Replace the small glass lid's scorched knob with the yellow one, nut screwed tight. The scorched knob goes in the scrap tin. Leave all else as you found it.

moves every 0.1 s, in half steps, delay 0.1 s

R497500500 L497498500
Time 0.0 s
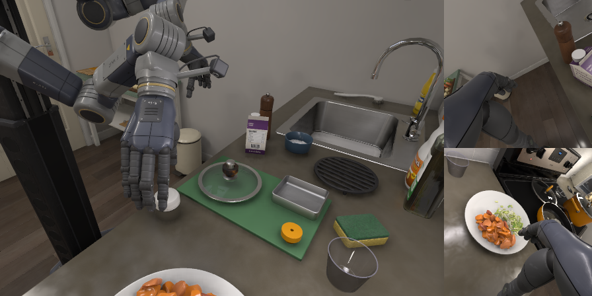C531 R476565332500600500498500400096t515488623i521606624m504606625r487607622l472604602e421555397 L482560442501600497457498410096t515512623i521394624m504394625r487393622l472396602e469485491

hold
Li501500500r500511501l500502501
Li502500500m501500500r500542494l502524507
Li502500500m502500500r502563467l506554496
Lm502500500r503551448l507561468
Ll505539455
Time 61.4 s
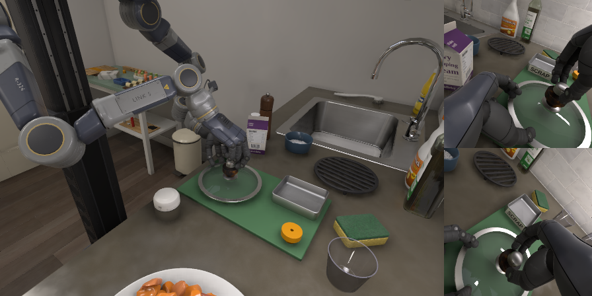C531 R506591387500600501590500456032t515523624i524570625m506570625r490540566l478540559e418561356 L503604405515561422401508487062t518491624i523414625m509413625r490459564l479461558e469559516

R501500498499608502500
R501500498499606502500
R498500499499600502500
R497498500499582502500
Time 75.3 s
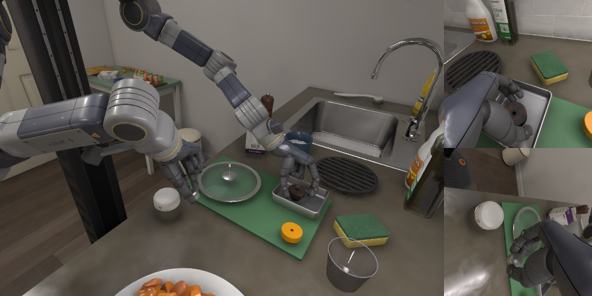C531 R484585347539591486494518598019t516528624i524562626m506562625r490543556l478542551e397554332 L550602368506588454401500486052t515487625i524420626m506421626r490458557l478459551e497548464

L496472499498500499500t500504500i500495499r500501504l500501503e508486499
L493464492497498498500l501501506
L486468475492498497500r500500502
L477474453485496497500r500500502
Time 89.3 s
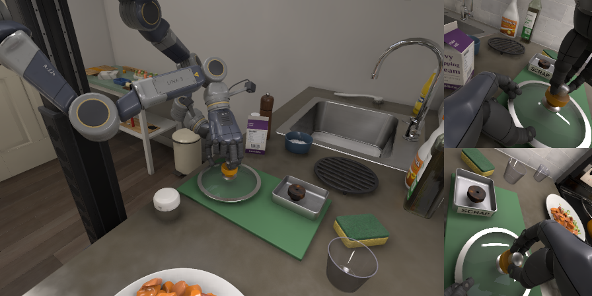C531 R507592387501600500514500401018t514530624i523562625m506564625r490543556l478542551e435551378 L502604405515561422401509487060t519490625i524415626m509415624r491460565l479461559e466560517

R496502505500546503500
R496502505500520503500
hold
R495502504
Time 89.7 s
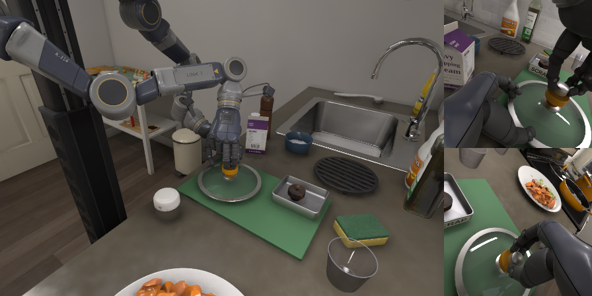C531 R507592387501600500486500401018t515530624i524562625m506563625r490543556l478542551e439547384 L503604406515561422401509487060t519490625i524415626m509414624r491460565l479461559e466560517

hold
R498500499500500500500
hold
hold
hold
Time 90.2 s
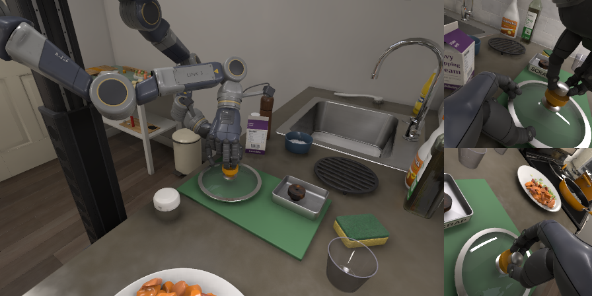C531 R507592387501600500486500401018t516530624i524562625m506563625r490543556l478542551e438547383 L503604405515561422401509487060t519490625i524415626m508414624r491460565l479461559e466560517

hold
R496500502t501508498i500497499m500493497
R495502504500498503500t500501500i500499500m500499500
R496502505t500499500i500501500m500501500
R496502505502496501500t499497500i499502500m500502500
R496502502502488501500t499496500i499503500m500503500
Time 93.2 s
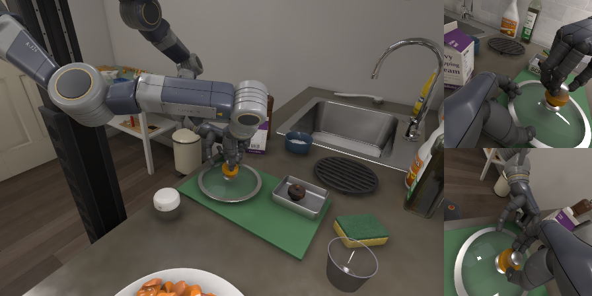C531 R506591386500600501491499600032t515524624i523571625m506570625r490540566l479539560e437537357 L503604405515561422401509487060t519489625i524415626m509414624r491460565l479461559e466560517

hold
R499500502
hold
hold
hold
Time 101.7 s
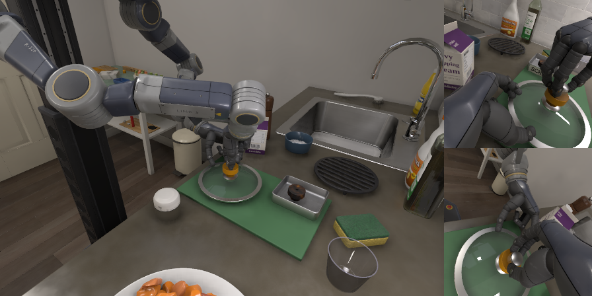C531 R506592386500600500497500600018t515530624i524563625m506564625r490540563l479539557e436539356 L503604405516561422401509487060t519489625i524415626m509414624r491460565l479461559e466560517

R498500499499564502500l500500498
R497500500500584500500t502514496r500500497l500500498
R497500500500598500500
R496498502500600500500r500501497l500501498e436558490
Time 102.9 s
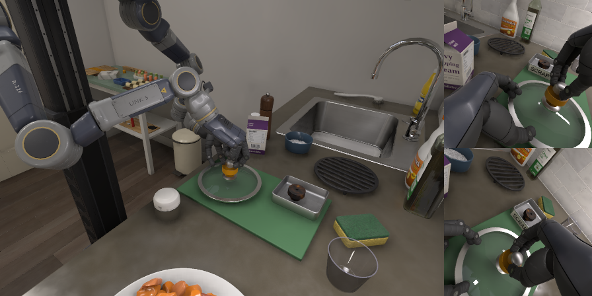C531 R506592387500600501594500466018t514530624i524562625m506564625r490542556l478542551e416563356 L502604405515561422401509487060t519489625i524415626m509414624r491460565l479461559e466560517

R500500500499606502500
R499500502499606502500e569458575
R499498502499606502500
R499498502499594502500
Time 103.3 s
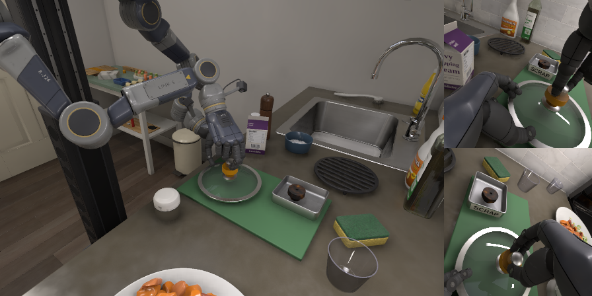C531 R507592387501600501542501409018t515530624i524562625m506564625r490543556l478542551e429557371 L502604405515561422401509487060t519489625i524415626m509414624r491460565l479461559e466560517

R499498502499574502500
R497498500499544502500
R496498502500518500500
hold
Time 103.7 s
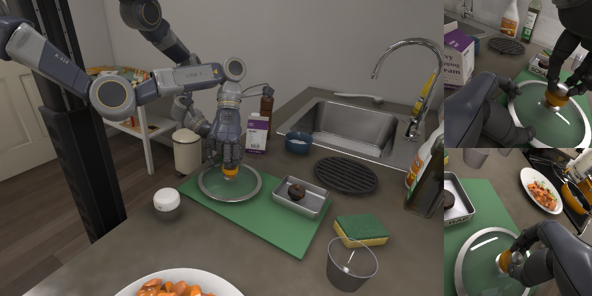C531 R507592387500600500487500401018t515530624i524562625m506564625r490543556l478542551e438547384 L503604405515561422401509487060t519489625i524415626m509414624r491460565l479461559e466560517

hold
Rt502514496m500493498
Rt501507498i499496499m500497499
Rt500499500i500501500m500500499
R498500499500498500500t500498500i500502500m500501500
R498500499500496500500t500497500i500502500m500502500
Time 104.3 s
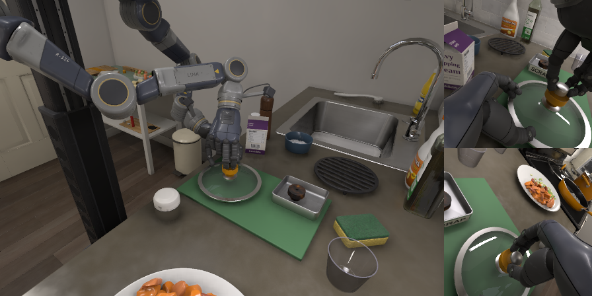C531 R507592387500600500486500401021t515529624i524564626m506565625r490543556l478542551e438547384 L503604405515561422401509487060t519490625i524415626m509414624r491460565l479461559e466560517

R498500499500486500500t500496500i500503500m500503500
R498500499500474500500t500496500i500506500m500505500r500498502l500499502
R498500499500456500500m500505500r500499504l500499503
R497498498500436500500t500498500i500503500m500502500r500498507l501498506e468536446
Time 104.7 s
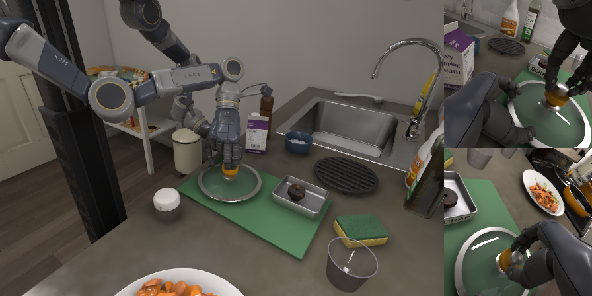C531 R507592387500600500501500400030t515525624i524569626m506570625r490542557l478541552e435552380 L503604405515561422401509487060t519490625i524415626m509414624r491460565l479461559e466560517

R497500498502416501500r500499506l500500504
R497500498502402501500r500500504l500500502
R497500500500396500500r500500502l500500502e437538426
R497500500501396498500r500500502
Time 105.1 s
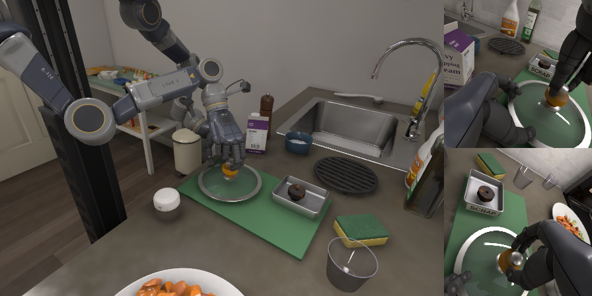C531 R506592387499600500553501415032t515524624i524571626m506571625r490541563l478540556e427558369 L503604405515561422401509487060t519490625i524415626m509414624r491460565l479461559e466560517

R497500500501396498500
R498498499500394500500r500500502l501500501e451506442
R500498497500396500500l501500501
R500500497501398498500
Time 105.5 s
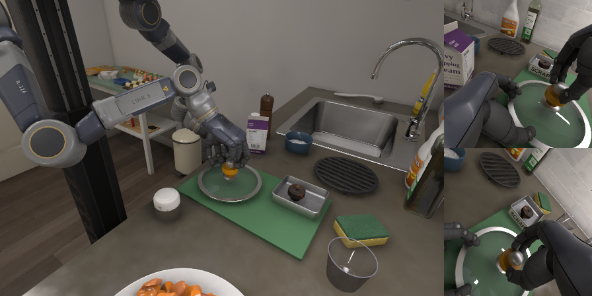C531 R506592387499600499599501488032t515524624i524571626m506571625r490541566l478540558e413562352 L503604405516561422401509487060t519489625i524415626m509414624r491460565l479461559e466560517

R500500497503402500500l500499501
R501498496502404501500
R501498496500402500500
R501498498500400500500
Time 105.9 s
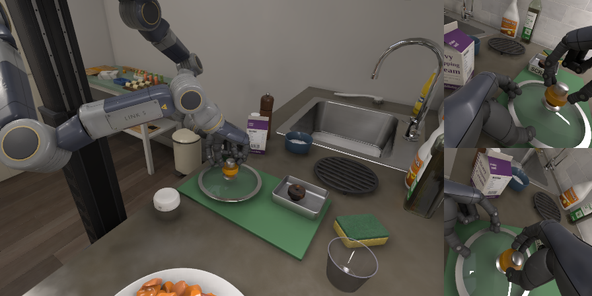C531 R506592387500600499581501558032t515524624i524571626m506571625r490541566l478539559e416556346 L503604405516561422401509487060t519489625i524415626m509414624r491460565l479461559e466560517

R501500498502400501500
R501498498502400501500
R500498500501408498500
R500498500501426498500
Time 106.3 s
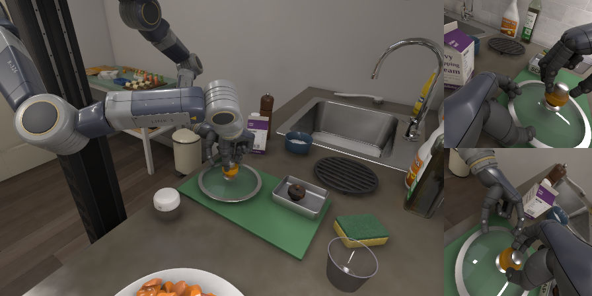C531 R506592386499600500521501598032t515524624i524571626m506570625r490541566l478539559e431543352 L503604405516561422401509487060t519489625i524415626m509414624r491460565l479461559e466560517

R498498499500452500500
R497498500500480500500
R498500499500496500500
hold
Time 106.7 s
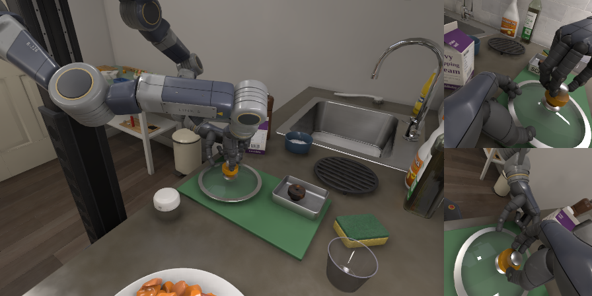C531 R506592387500600500491500600032t515524624i524571626m506571625r490541566l478539559e437537358 L503604405515561422401509487060t519489625i524415626m509414624r491460565l479461559e466560517

hold
hold
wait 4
R497500498t500504500i500493499m500495500
hold
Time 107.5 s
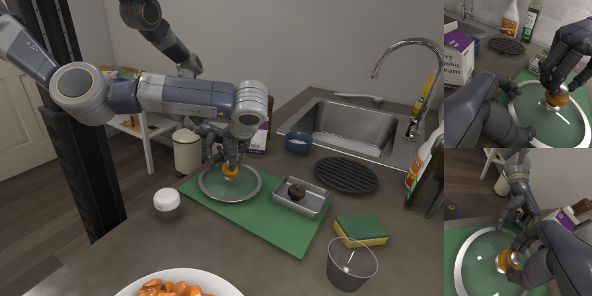C531 R507592386500600500491500600030t515524624i524569626m506570625r490541566l478539559e437537358 L503604405515561422401509487060t519489625i524415626m509414624r491460565l479461559e466560517

Rt500504500i500494500m500495500
R497500500500502500500t500504500i500501500m500495500
Rm500500499
Rt500504500m500501500
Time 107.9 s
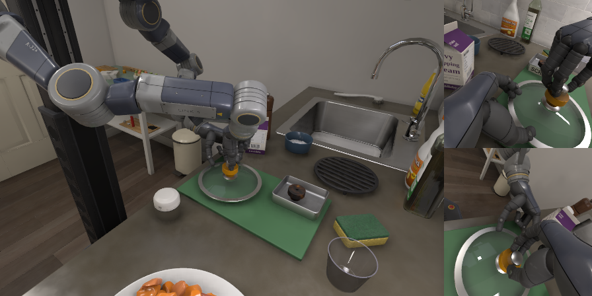C531 R506592386500600500492500600022t515528624i524566625m506565626r490541566l478539559e437537358 L503604405515561422401509487060t519489625i524415626m509414624r491460565l479461559e466560517

R498500499500502500500t500502499i499497500m500497499
R498500499501504498500t501507498i499493499m500493498r500500497l501501498
R497500500501512498500t501511497i499491498m500490497
R498500499500526500500t501509498i499494499m500493498r500500497l501501497
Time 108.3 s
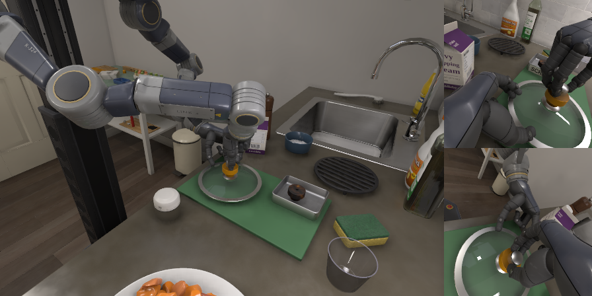C531 R506592386500600500495500600020t515530624i524565625m506565625r490541565l479539558e436538357 L503604405515561422401509487060t519489625i524415626m509414624r491460565l479461559e466560517

R498500499499544502500r500500497e460530463
R497500498500562500500i499496499l500500498
R496500499500584500500t501511497i499495498m499493497r500500497l500500498
R497500500500598500500t501512496i499494498m499492497r500500497l500500498
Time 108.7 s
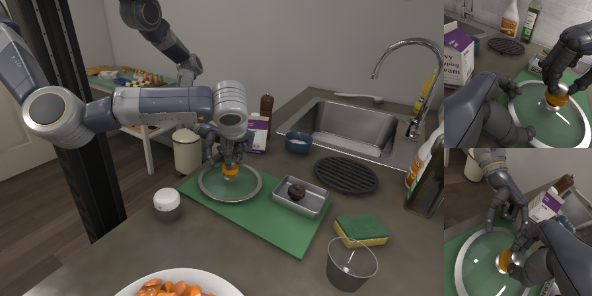C531 R506592386500600500541500591019t515530624i524564625m507565625r490541561l479540555e424549348 L503604405515561422401509487060t519489625i524415626m509414624r491460565l479461559e466560517

R497500500500600500500t501514496i499493498m499491497l500501498
R497500500501598498500r500501497l500501498
R499500502500596500500l500501498
R499500502500596500500r500501498l500501498
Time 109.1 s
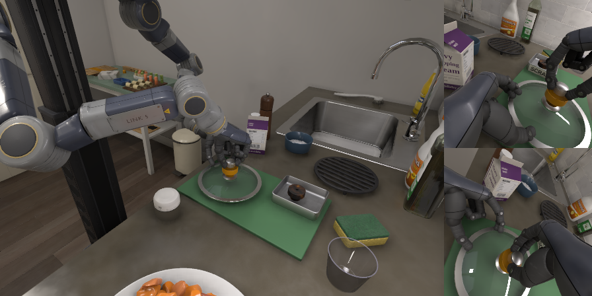C531 R506592387500600500592500540019t515530624i524564625m506564625r490541558l478541552e413559347 L502604405515561422401509487060t519489625i524415626m509414624r491460565l479461559e466560517

R499500502500600500500e505520531
R499500502500604500500
R502500501500606500500r500501499
R502500501499606502500
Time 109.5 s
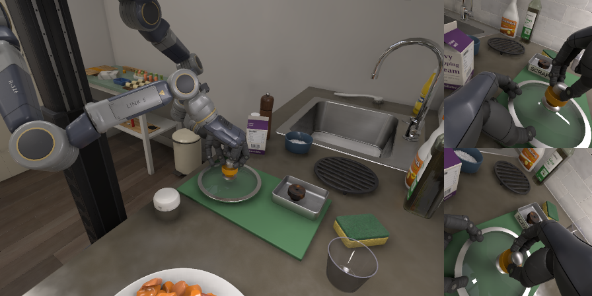C531 R506592387500600501594500466019t515530624i524563625m506564625r490542557l478542551e416562356 L502604405515561422401509488060t519489625i524415626m509414624r491460565l479461559e466560517

R500500500499606502500e564478562
R500500500499606502500
R500500500499606502500
R498500499499606502500t501509497i499497499m500495498r499501499
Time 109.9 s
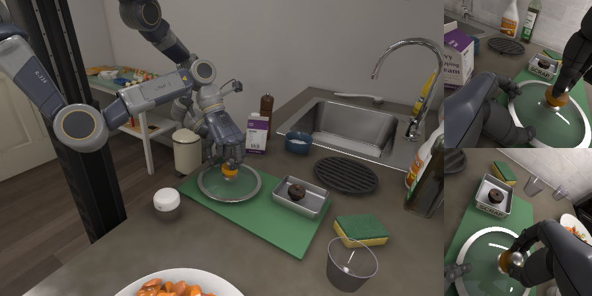C531 R506592387500600501542500409019t515530624i524563625m506564625r490542556l478542551e429557371 L502604405515561422401509487060t519489625i524415626m509414624r491460565l479461559e466560517

R498500499499592502500
R498500499500572500500
R497498500500546500500i500496499
hold
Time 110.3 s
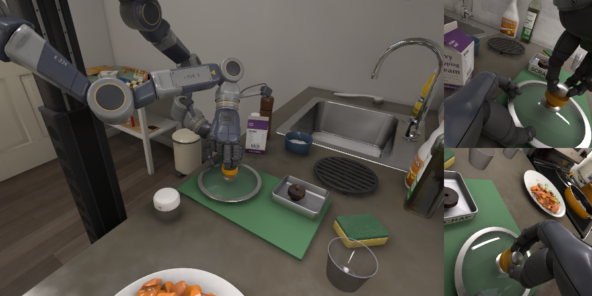C531 R506592387500600500488500401019t515530624i524564625m506564625r489543556l478542551e438548383 L503604405515561422401509488060t519490625i524415626m509414624r491460565l479461559e466560517

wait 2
Rt500506498i499497499m500496498
Rt500502500i500499500m500499500
Rt500499500i500501500m500501500
R498500499500496500500t500498500i500502500m500502500
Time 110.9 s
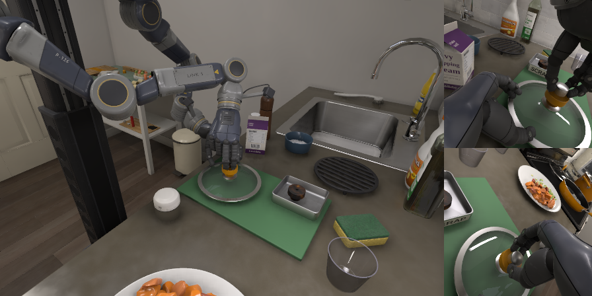C531 R506592387500600500487500401021t515529624i524564625m506565626r489543556l478542551e438548384 L503604405515561422401509488060t519490625i524415626m509414624r491460565l479461559e466560517

R498500499500486500500t500497500i500504500m500503500
R498500499500474500500t500496500i500504500m500504500e487514473
R498500499501456498500t500497500i500504500m500504500r500499502l500499501
R497500498501438498500r500498504l501498503
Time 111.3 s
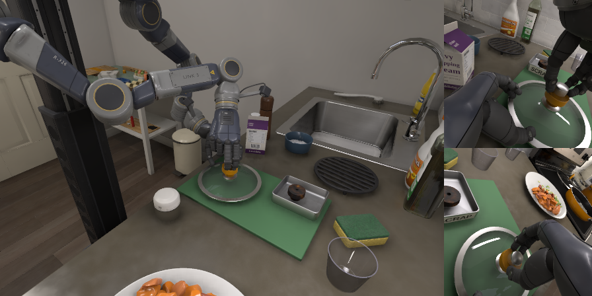C531 R507592387500600500507500400029t515525624i524569625m506569626r490543556l478542551e435551378 L503604405515561422401509487060t519490625i524415626m509414624r491460565l479461559e466560517

R497500498500418500500t500499500r500499503l500499502
R498500499500402500500l500500502
R497500500500396500500r500500502l500500502e439534425
R497498500500394500500
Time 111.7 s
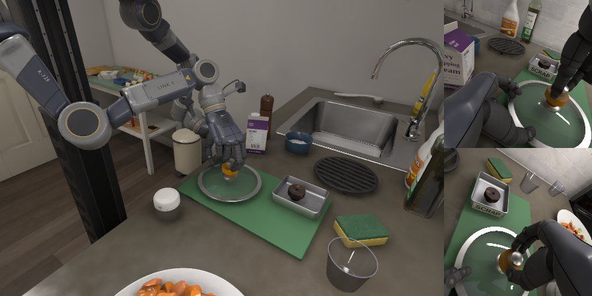C531 R506592387500600500562500421031t515524624i524570625m506571625r490542559l478541554e427558368 L503604405515561422401509487060t519490625i524415626m509414624r491460565l479461559e466560517

R498500499500394500500r500500502
R498500499500396500500t500499501r500500502l501500502e450506440
R498500499500398500500
R500500497503398500500r500500502
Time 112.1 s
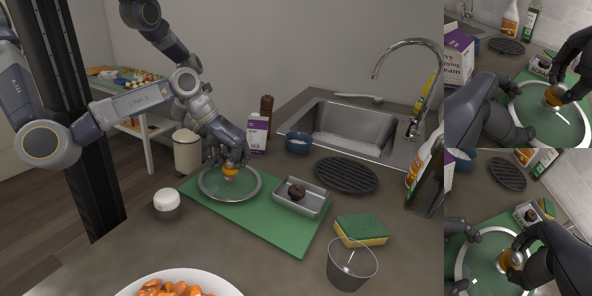C531 R506592387500600499600500498032t515523625i524570625m506570625r490542562l478540556e413561351 L503604405516561422401509487060t519490625i524415626m509414624r491460565l479461559e466560517

R500500497503400500500r500500502l500500502
R500500497500404500500r500500502
R501500496500404500500
R500500497502404501500m501500500r500499501l501499501
